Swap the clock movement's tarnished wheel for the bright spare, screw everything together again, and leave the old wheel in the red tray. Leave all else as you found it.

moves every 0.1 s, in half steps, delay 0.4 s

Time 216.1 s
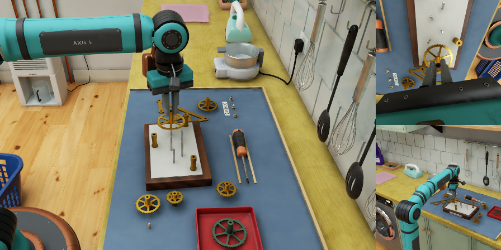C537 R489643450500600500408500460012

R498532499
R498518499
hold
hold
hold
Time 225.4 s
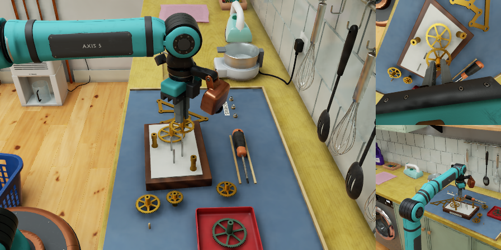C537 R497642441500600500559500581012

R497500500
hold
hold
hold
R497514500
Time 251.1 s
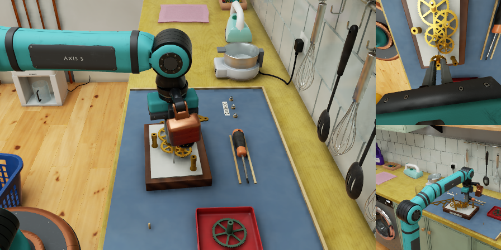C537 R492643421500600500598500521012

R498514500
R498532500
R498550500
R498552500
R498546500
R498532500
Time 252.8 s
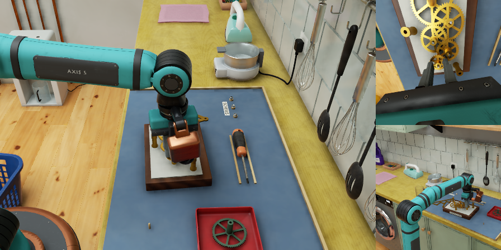C537 R492654421500600500598500521023

R497446516500478500500
R498452534500454500500
R498466557500426500500
R499482575501402498500
R497492584501388498500
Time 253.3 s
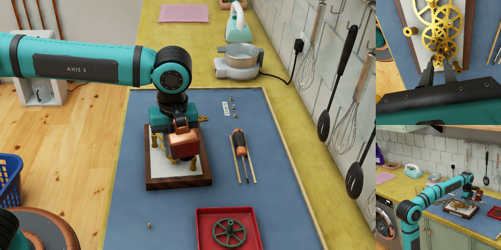C537 R492651421500600500598500522020

R496494588501382498500
R496496588500380500500
R498498588500380500500
R497498588500380500500
R498498589502380499500
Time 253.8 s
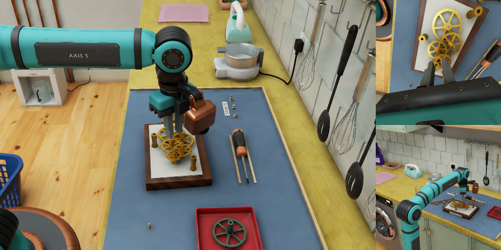C537 R492645432500600500574500567019

R497498589502380500500
R496498588502382500500
R497498587502382500500
R497498587502382501500
R497498589502380501500
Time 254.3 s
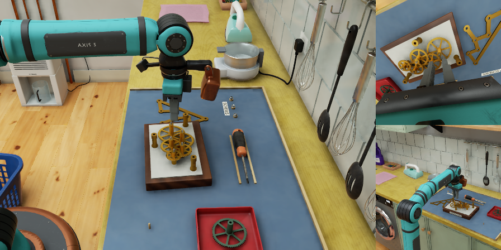C537 R492645452500600499489501599019

R496500588500380500500
R497500586500382500500
R498514580502392499500
R499538566503408501500
R499568547502434502500
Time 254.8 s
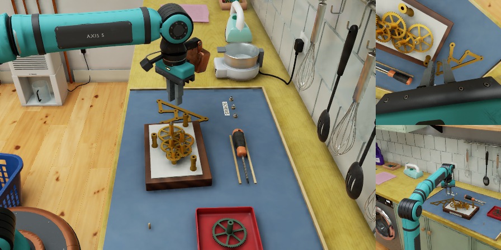C537 R492645471500600500418500557019

R498590526500462500500
R498594510500482500500
R496582502
R498556500
R498530498
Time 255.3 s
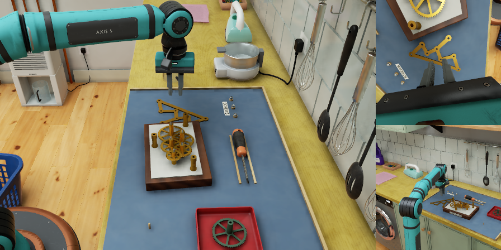C537 R492652485500600500400500493019

hold
R498500498
hold
hold
hold
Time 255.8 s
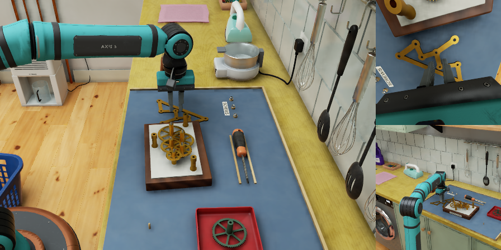C537 R492666486500600500401500489019

hold
R498496498
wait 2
R498508498
R498518498
R498524498
R498520498
R498512498
hold
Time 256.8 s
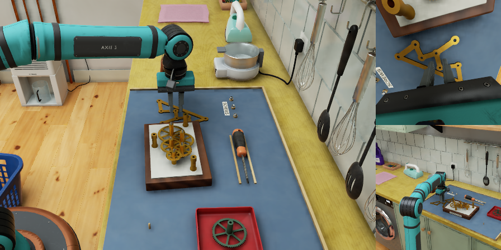C537 R492667486500600500401500489019

hold
hold
R498498498500500500492
hold
R498496498500500500496
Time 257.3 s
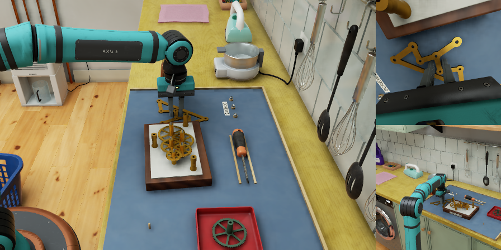C537 R492670486500600500401500489019

hold
R498494498500500500496
R498480498
R498464500
R498446500
R496432498
R498418498
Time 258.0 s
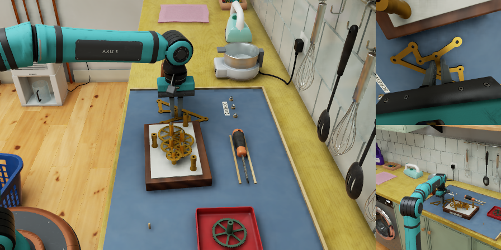C537 R492670486500600500401500489012

R498406496502502498500
R500396484502508498500
R500396466500518498500
R501414432500534500500
R501442402500548500500
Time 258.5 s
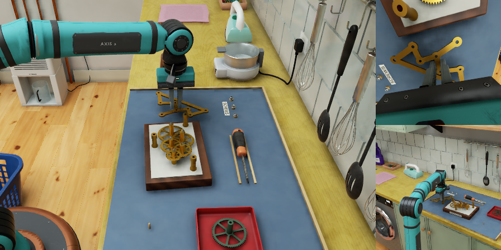C537 R492659486500600500401500489012

R502470378500560500500
R502486368500566500500
R502494365498568500500
R503498362498568500500
R503500366498566501500
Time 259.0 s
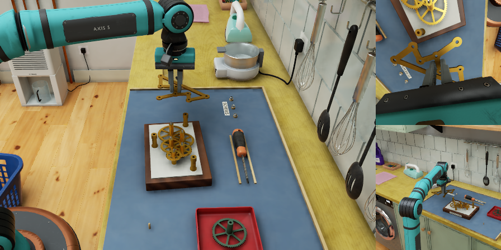C537 R492642475500600500400500509012

R503504376500562500500
R503510404499548498500
R500518437499532498500
R499514467499516498500
R499508487
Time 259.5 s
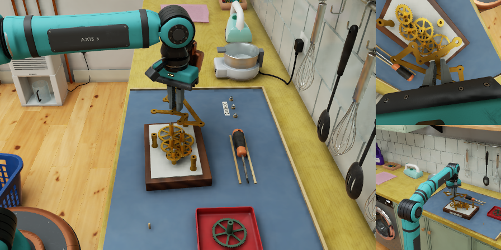C537 R493641448500600501416499554012

hold
hold
hold
hold
hold
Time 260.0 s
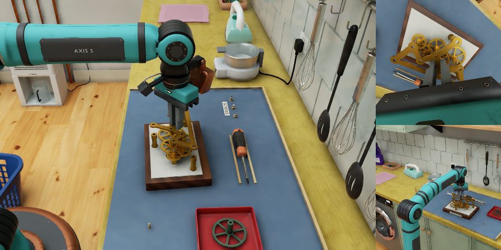C537 R494644437500600500427500569012

hold
R497498503
hold
hold
R497496500
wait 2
R499504499
R499512499
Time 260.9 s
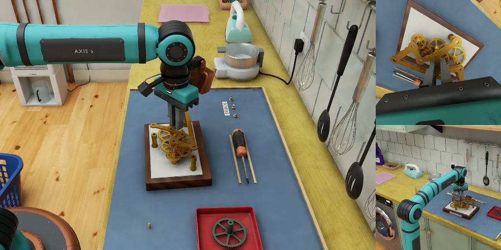C537 R493644437500600500427500569012

R499520499
R497522500
R497518500
R497514500
R499508499
R499504499
R499502499
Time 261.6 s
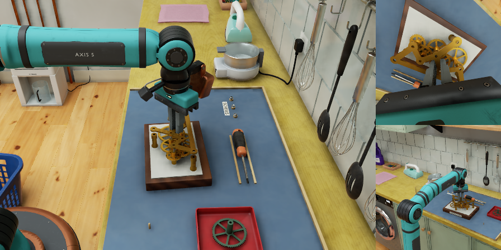C537 R494648437500600500427500569012

hold
R497500500
R497500500
R497500500
hold
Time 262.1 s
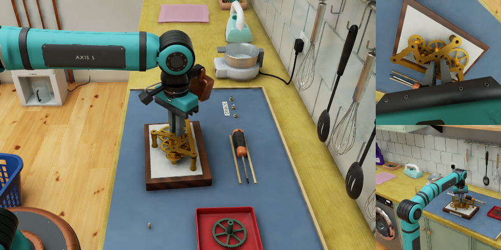C537 R494650437500600500427500569012

hold
hold
R499500499
R499504499
hold
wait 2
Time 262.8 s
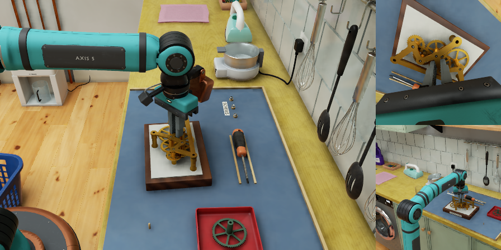C537 R493651437500600500427500569012

R497500500500500500510
R497500500500500500508
hold
hold
R500494500
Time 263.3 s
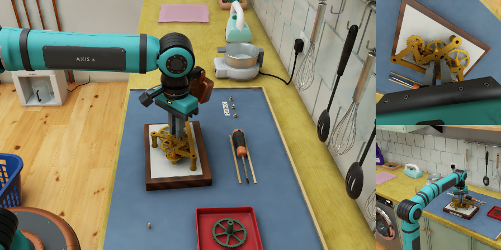C537 R494652437500600500427500569012

R503480503500496500500
R510462510500488500500
R530456532500460500500
R554462559500428500500
R577476581500398500500
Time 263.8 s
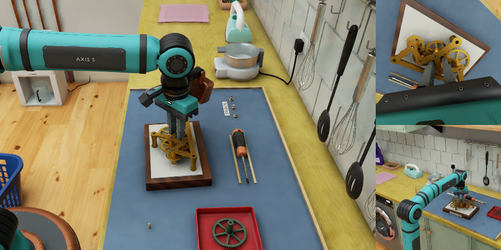C537 R494651437500600500427500568020

R590490594500384500500
R595496598500376500500
R595498601500374500500
R596498601500374500500
R596498600500374500500
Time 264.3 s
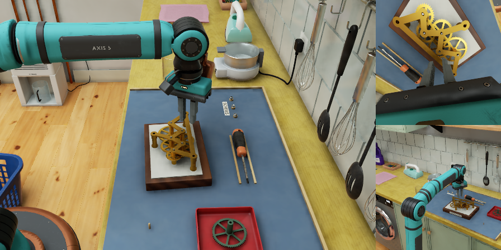C537 R505645449500600500403500525020

R596498601502374499500
R594502598503376499500
R585522591503388500500
R572546575500404500500
R549578552500434500500
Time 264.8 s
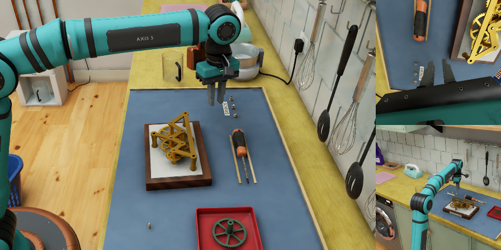C537 R525645470500600500420500440020

R526596527499462498500
R507594508
R500574500
R498544499
hold
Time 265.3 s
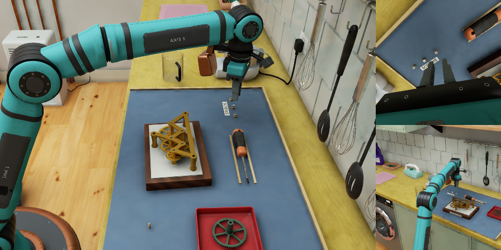C537 R539653484500600500469500405020

hold
hold
hold
hold
hold
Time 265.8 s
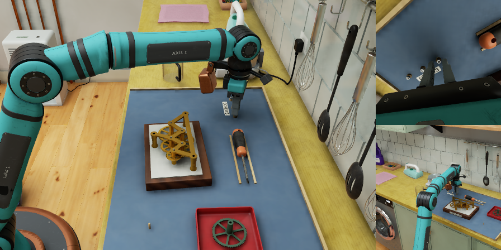C537 R539666485500600500472500404020

R499496496
hold
hold
R499504496
R499510496
R499514496
R499512496
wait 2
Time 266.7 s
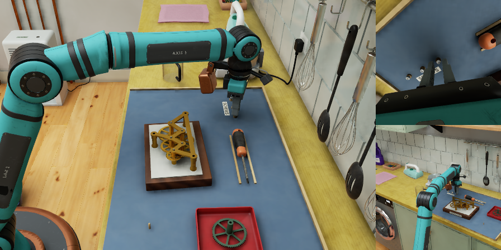C537 R539667484500600500472500404020

hold
R498498499500500500494
hold
R498498499500500500496
hold
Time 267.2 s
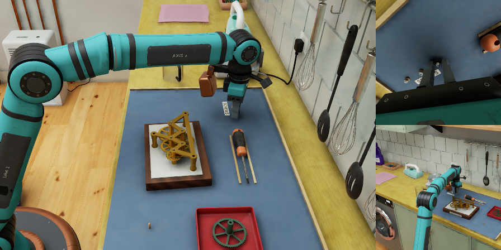C537 R540669484500600500472500404020

R498496499500500500497
hold
R498496499500500500497
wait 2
R499484498
R499466498
